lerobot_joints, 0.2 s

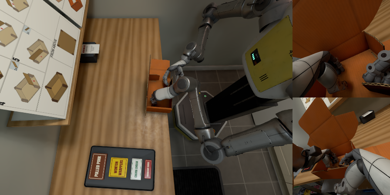R joints 11 50 -61 127 -12 -31 133, 447 -50 69, 5 91 -41, 97 -14 -19, 60, tips 13 14 134, 25 91 135, 6 91 135, -11 89 131. L joints 35 23 -66 114 5 -98 83, 540 26 18, 0 -1 -100, -99 -12 0, 29, tips 15 -28 134, 25 -72 135, 6 -73 135, -11 -74 131. Torso joints 788. Base. Camera 654 307 814, -4 -34 -94, -100 5 3
{"right_j1.pos": 10.6, "right_j2.pos": 50.1, "right_j3.pos": -61.1, "right_j4.pos": 127.4, "right_j5.pos": -11.6, "right_j6.pos": -31.3, "right_j7.pos": 133.4, "right_grip.pos": 58, "right_thumb_x.pos": 12.7, "right_thumb_y.pos": 14.3, "right_thumb_z.pos": 133.6, "right_index_x.pos": 24.6, "right_index_y.pos": 91.3, "right_index_z.pos": 135.2, "right_middle_x.pos": 6.4, "right_middle_y.pos": 90.8, "right_middle_z.pos": 135.2, "right_ring_x.pos": -11.2, "right_ring_y.pos": 88.6, "right_ring_z.pos": 131.4, "left_j1.pos": 35.5, "left_j2.pos": 23.3, "left_j3.pos": -65.7, "left_j4.pos": 113.8, "left_j5.pos": 4.7, "left_j6.pos": -98.2, "left_j7.pos": 83.3, "left_grip.pos": 28, "left_thumb_x.pos": 14.8, "left_thumb_y.pos": -27.6, "left_thumb_z.pos": 133.8, "left_index_x.pos": 24.7, "left_index_y.pos": -72.4, "left_index_z.pos": 135.4, "left_middle_x.pos": 6.4, "left_middle_y.pos": -72.7, "left_middle_z.pos": 135.0, "left_ring_x.pos": -11.3, "left_ring_y.pos": -74.0, "left_ring_z.pos": 131.2, "t1.pos": 787.7, "forward.pos": 0.0, "left.pos": 0.0, "turn_left.pos": 0.0}

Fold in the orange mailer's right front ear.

{"right_j1.pos": 10.5, "right_j2.pos": 53.3, "right_j3.pos": -58.1, "right_j4.pos": 126.4, "right_j5.pos": -8.6, "right_j6.pos": -28.8, "right_j7.pos": 134.5, "right_grip.pos": 53, "right_thumb_x.pos": 12.4, "right_thumb_y.pos": 17.7, "right_thumb_z.pos": 133.5, "right_index_x.pos": 24.6, "right_index_y.pos": 88.3, "right_index_z.pos": 135.2, "right_middle_x.pos": 6.4, "right_middle_y.pos": 88.8, "right_middle_z.pos": 135.2, "right_ring_x.pos": -11.2, "right_ring_y.pos": 87.6, "right_ring_z.pos": 131.4, "left_j1.pos": 35.0, "left_j2.pos": 23.3, "left_j3.pos": -66.6, "left_j4.pos": 112.5, "left_j5.pos": 3.9, "left_j6.pos": -97.1, "left_j7.pos": 83.6, "left_grip.pos": 25, "left_thumb_x.pos": 14.8, "left_thumb_y.pos": -30.6, "left_thumb_z.pos": 133.8, "left_index_x.pos": 24.8, "left_index_y.pos": -71.1, "left_index_z.pos": 135.3, "left_middle_x.pos": 6.4, "left_middle_y.pos": -72.8, "left_middle_z.pos": 135.1, "left_ring_x.pos": -11.3, "left_ring_y.pos": -74.0, "left_ring_z.pos": 131.2, "t1.pos": 786.8, "forward.pos": 0.0, "left.pos": 0.0, "turn_left.pos": 0.0}
